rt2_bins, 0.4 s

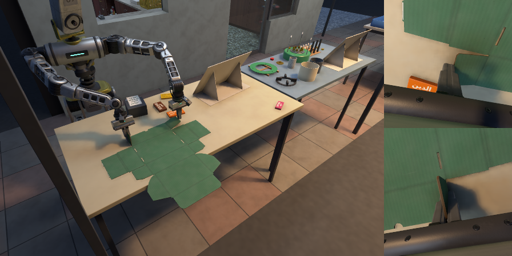R 540 114 28, 39 4 -92, 13 -99 1, 2. L 500 442 42, 1 1 -100, 13 -99 -1, 0. Base. Camera 1569 -20 881, -70 36 -62, 46 89 -1

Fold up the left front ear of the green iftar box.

0 128 128 128 128 128 128 255 127 138 126 128 129 128 254 128 128 128
